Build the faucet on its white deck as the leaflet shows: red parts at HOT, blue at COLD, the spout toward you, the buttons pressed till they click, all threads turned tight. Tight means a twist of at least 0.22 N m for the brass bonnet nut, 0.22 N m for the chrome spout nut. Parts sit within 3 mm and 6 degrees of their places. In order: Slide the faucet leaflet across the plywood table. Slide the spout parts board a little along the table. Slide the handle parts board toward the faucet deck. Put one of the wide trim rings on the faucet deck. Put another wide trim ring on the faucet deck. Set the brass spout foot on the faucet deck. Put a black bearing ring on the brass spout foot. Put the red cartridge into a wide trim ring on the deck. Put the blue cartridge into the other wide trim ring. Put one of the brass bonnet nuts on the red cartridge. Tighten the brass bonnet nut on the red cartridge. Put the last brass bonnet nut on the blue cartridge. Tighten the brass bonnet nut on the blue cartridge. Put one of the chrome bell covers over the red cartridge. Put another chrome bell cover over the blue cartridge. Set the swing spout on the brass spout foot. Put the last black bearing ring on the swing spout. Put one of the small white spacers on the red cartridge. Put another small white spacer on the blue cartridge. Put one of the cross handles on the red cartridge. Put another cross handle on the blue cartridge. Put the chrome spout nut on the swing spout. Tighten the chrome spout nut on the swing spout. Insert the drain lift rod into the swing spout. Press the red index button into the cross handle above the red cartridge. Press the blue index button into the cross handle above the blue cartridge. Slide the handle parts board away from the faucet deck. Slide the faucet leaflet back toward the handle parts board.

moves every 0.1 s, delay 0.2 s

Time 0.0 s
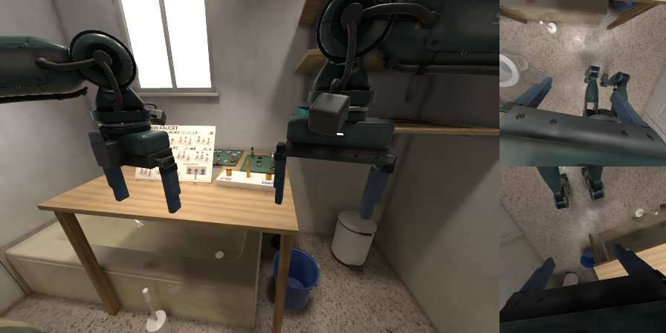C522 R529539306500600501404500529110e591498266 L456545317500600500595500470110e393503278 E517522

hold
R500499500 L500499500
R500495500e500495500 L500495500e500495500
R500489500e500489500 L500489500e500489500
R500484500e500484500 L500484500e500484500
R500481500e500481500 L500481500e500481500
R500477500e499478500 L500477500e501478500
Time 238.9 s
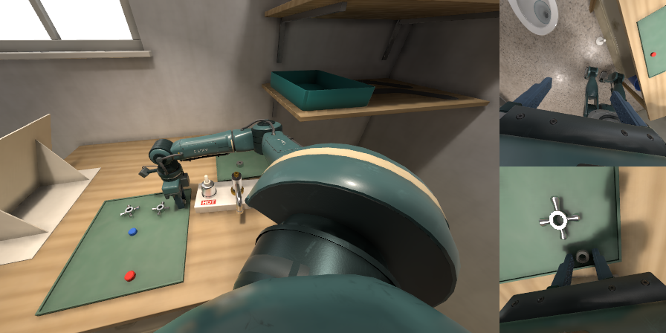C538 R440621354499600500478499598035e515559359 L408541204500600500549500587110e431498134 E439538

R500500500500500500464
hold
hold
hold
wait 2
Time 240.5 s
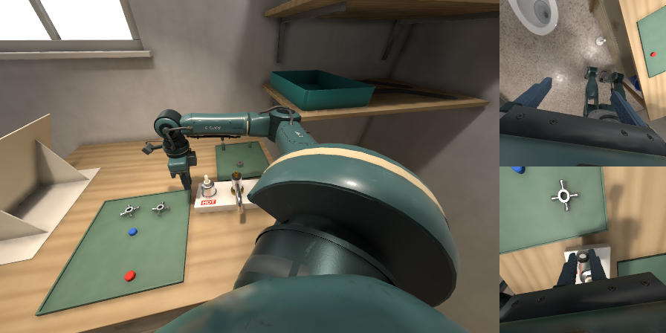C538 R452598355499600501478499598022e525551361 L408541204500600500549500587110e431498134 E439538

R547481507
R550490507
R551495507
R552498507
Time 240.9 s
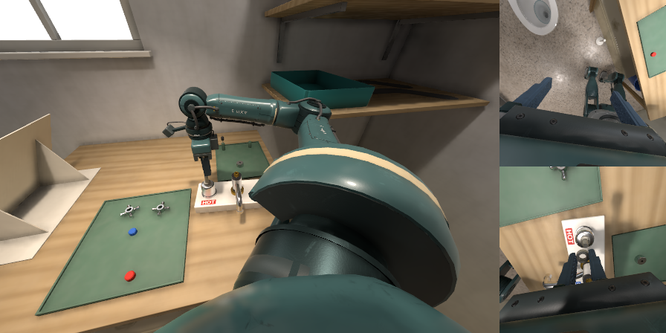C538 R471587358499600501478499598022e543546359 L408541204500600500549500587110e431498134 E439538

R552500507
R552500507e547493473
R552500507
R550501507
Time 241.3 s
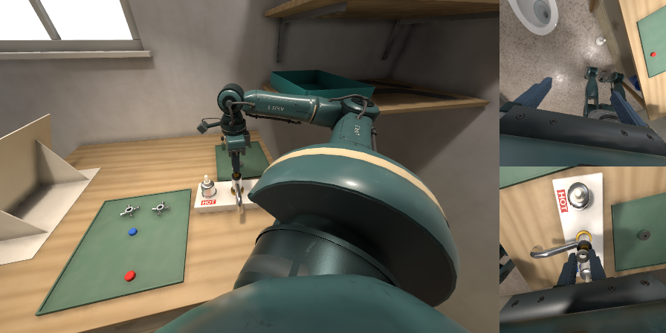C538 R493587361499600501478499598022e565541350 L408541204500600500549500587110e431498134 E439538

R542507506
R531512504
R517509502
hold
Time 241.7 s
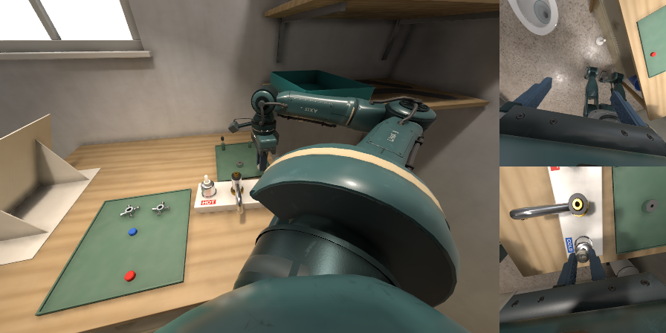C538 R513589363499600500478499598022e582539337 L408541204500600500549500587110e431498134 E439538

hold
hold
hold
hold
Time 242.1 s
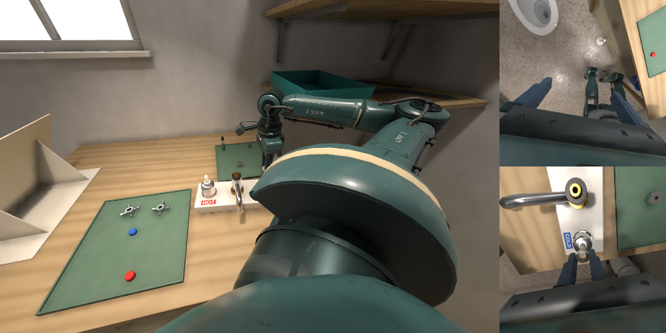C538 R516590364499600500478499598022e585538333 L408541204500600500549500587110e431498134 E439538

hold
R500505501
R500509501
R500509500
R500507500
R500504500
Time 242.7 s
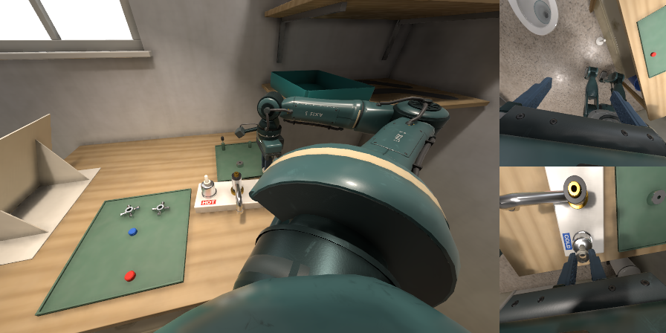C538 R516593364499600500478500598022e585538333 L408541204500600500549500587110e431498134 E439538

hold
hold
R500509500
R500519500
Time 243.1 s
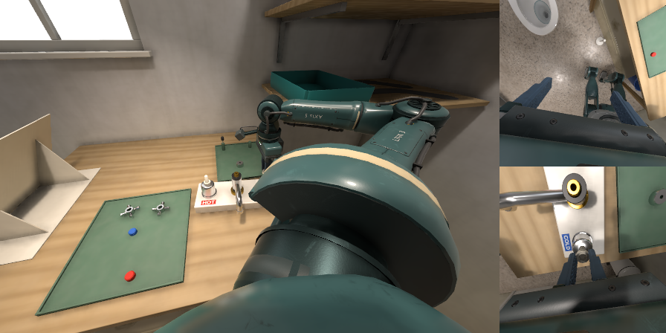C538 R516594364499600500478499598022e585538333 L408541204500600500549500587110e431498134 E439538

R500519500
R500514500
R500507500
hold
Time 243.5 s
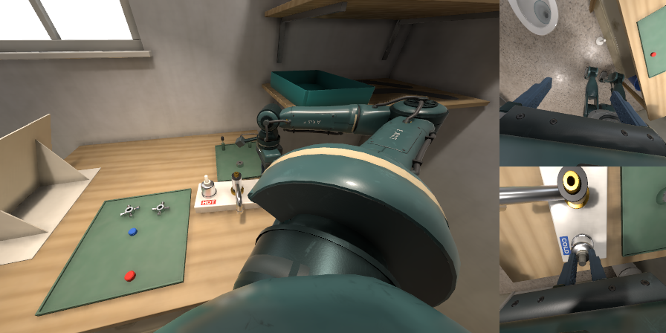C538 R516601364499600500478500598022e585537334 L408541204500600500549500587110e431498134 E439538

hold
hold
R500500500500500500510
hold
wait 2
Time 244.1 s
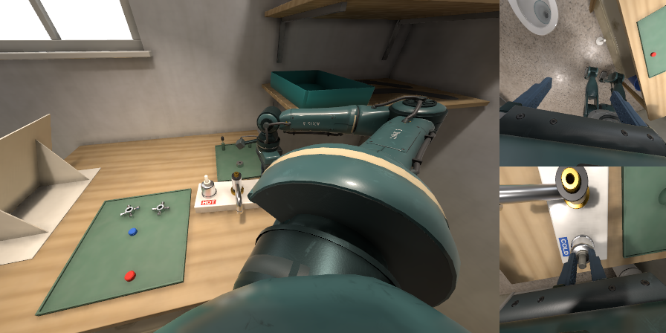C538 R516602364499600500478499598023e585537334 L408541204500600500549500587110e431498134 E439538

R500497500e500504500
R498484499
R492472498500498500517
R477473495500495500500
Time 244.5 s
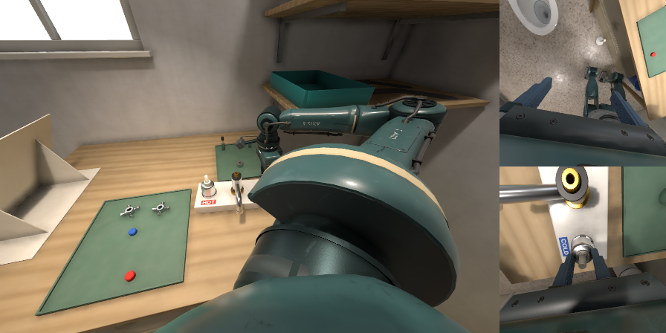C538 R516601364499600500478499598032e585538334 L408541204500600500549500587110e431498134 E439538

R460480493500492500500
R451489491500490500500
R449496490500490500500
R449500490500490500500
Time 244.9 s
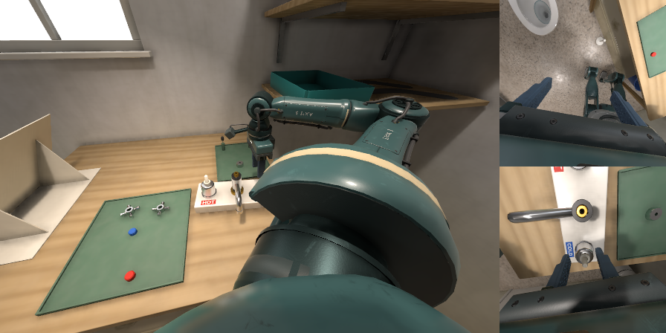C538 R506591362499600501471499596049e579539340 L408541204500600500549500587110e431498134 E439538

R448501490500489500500
R448502489500489500500
R449503489500490500500
R450506490500490500500e448507514
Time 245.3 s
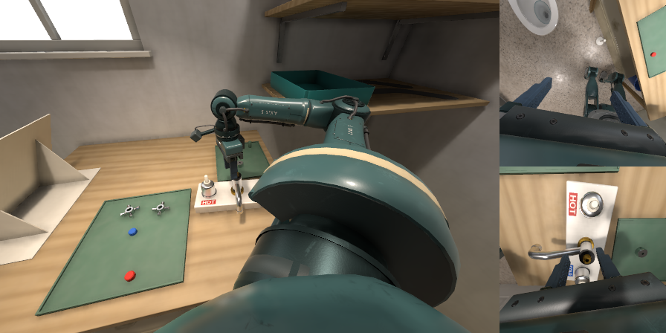C538 R484590357499600500456499590049e559543354 L408541204500600500549500587110e431498134 E439538

R450510490500490501500e451504510
R450515491500490501500e453505506
R452518491500490500500e453509502
R453521490501490500500
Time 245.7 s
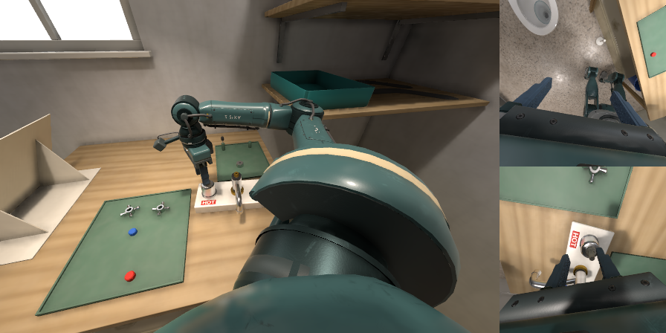C538 R461592353500600500443500582049e536546360 L408541204500600500549500587110e431498134 E439538

R455524490501490501500
R455526491500491501500
R457526492500491501500
R465527494500493500500
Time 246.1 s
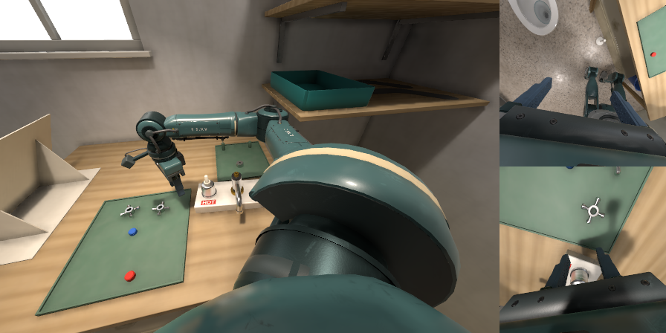C538 R441601349500600501431499573049e515551360 L408541204500600500549500587110e431498134 E439538

R475525495500495500500
R487515498500497501500
hold
R500500501
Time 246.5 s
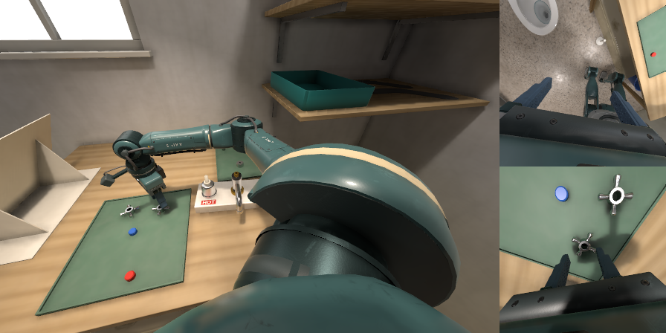C538 R425612346500600500424500565049e499556355 L408541204500600500549500587110e431498134 E439538

hold
hold
hold
hold
R500510500
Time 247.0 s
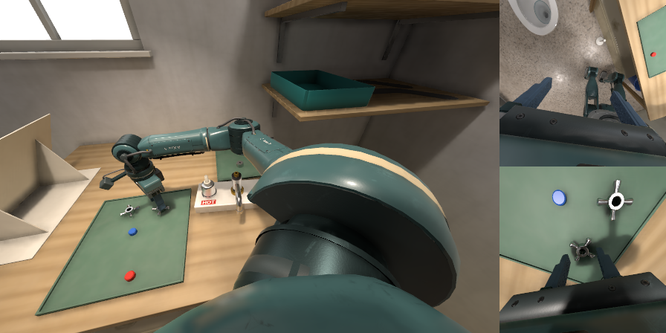C538 R424613346499600500423499564049e499556355 L408541204500600500549500587110e431498134 E439538

R500519500500501500500
R500519500
R500513500
R500507499
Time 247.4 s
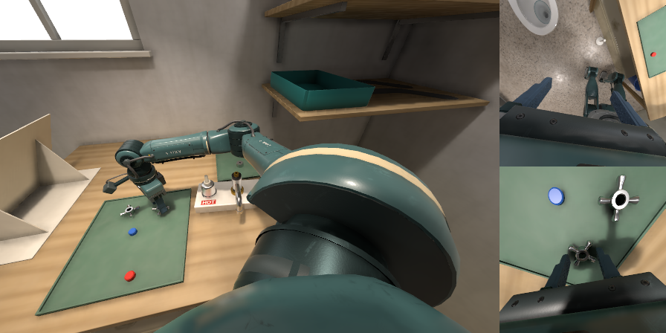C538 R424618346499600500424499565049e499558355 L408541204500600500549500587110e431498134 E439538

hold
hold
hold
R500500500500500500480
hold
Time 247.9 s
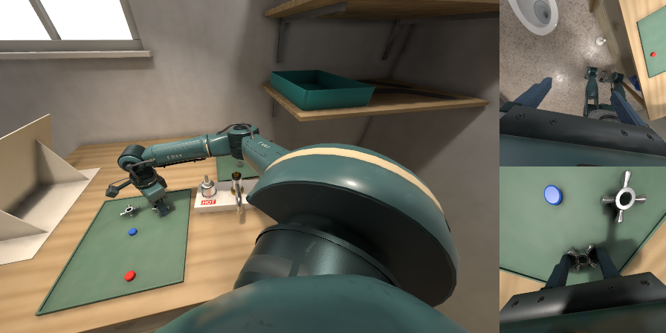C538 R424621345499600500424499565049e499559354 L408541204500600500549500587110e431498134 E439538

hold
hold
hold
hold
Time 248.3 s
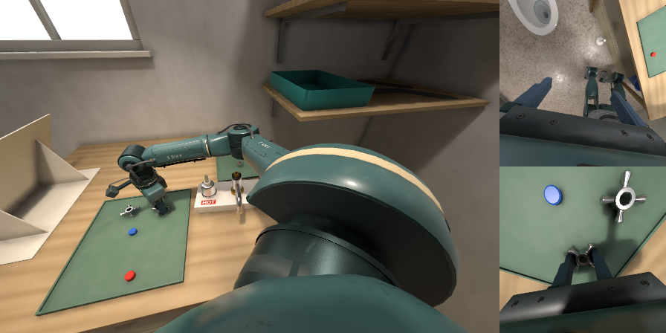C538 R424621345499600500424499565033e499559354 L408541204500600500549500587110e431498134 E439538

hold
R500500500500500500507
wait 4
R505486502
R511473504
R520466507
R530466510500499500500
R536468512
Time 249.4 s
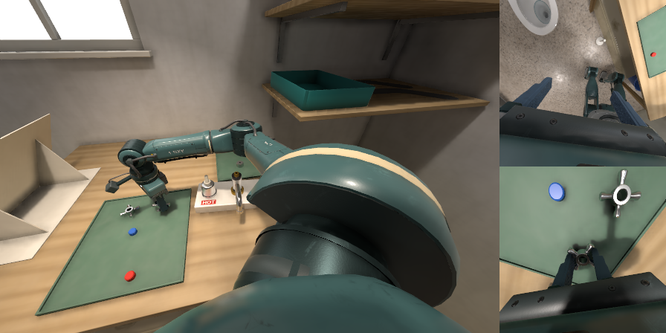C538 R426615346499600500424499565033e501557356 L408541204500600500549500587110e431498134 E440538

R538470512
R538470512
R538471512500499499500
R539473512
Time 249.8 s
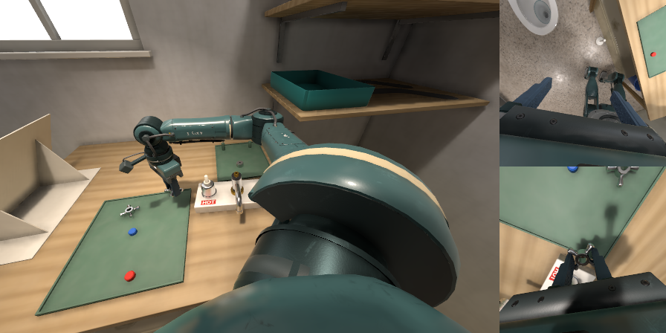C538 R441601351499600501423499564033e516551360 L408541204500600500549500587110e431498134 E439538

R539476512
R534487511
R526499509499499500500
R514503505
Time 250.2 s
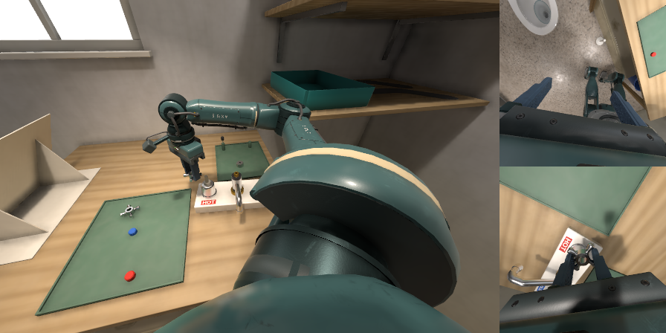C538 R458590356499600501423499563033e533546361 L408541204500600500549500587110e431498134 E439538

R504501502500500500500
R500500500
hold
hold
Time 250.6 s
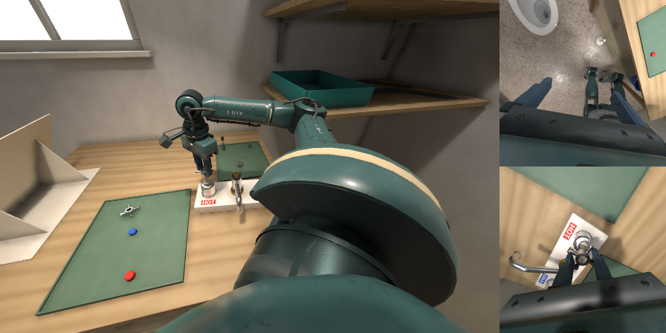C538 R465590358499600500422499563033e540546360 L408541204500600500549500587110e431498134 E439538

hold
hold
R500505500
R500509501
R500509501
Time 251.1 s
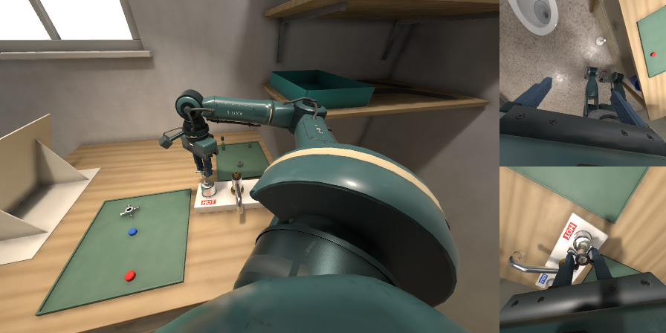C538 R465590358499600500422499563033e540546360 L408541204500600500549500587110e431498134 E439538

R500507500
R500504500
hold
hold
